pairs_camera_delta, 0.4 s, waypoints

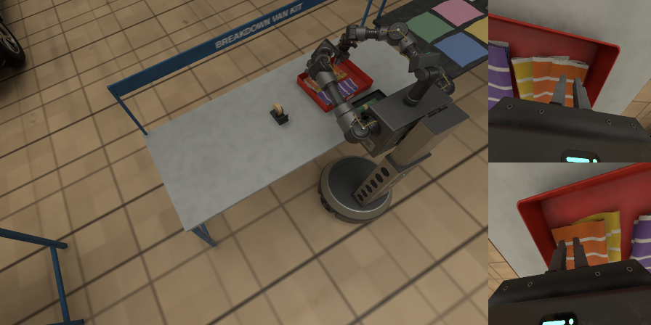R 647 -698 1790, 2 33 94, 51 81 -29, 14. L 459 -587 1755, 2 33 94, -50 -82 30, 14. Base. Camera 1407, -9 -45 -89

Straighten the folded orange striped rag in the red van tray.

R: position x=+2 y=+5 z=-3 rotation rx=-0.1 ry=+0.1 rz=+0.0 | L: position x=+3 y=+5 z=-3 rotation rx=-0.2 ry=+0.3 rz=-0.1 | base forward=+0 left=+0 turn_left=+0.0
